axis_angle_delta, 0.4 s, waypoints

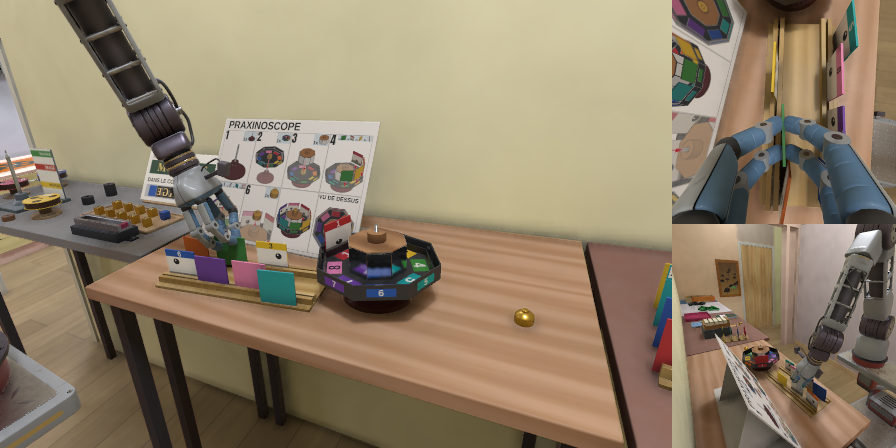R 721 -1 72, 11 -39 -91, -97 -26 0, 0, tips 19 -7 146, 18 6 146, -18 7 146, -18 -7 146. Base. Camera 228 -565 380, 79 49 -37, 51 -86 -5

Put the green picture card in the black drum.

position: 0.5 -0.9 8.0; rotation: 0.23 -0.43 -0.88 6.0; thumb: 0.0 1.3 -0.7; index: 0.0 -2.0 -1.1; middle: 0.0 -1.7 -0.9; ring: 0.0 1.8 -0.9
base: 0.0 0.1 0.0
